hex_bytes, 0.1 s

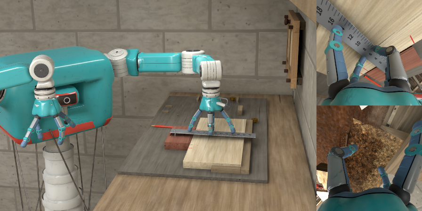R -337 503 1373, 1 100 0, 81 -1 -59, 70, tips 0 -42 123, 96 0 108, 0 42 123, -96 0 109. L 170 583 1634, 1 100 1, -20 1 -98, 27, tips 0 20 124, 76 0 122, 0 -21 125, -76 0 122. Base. Camera 645, -1 29 96, 100 3 0

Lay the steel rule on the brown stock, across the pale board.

8008008008008008007178008008008008008008008008008008008007FF805839800800800E5D800800800800800800800800800800800800800800800
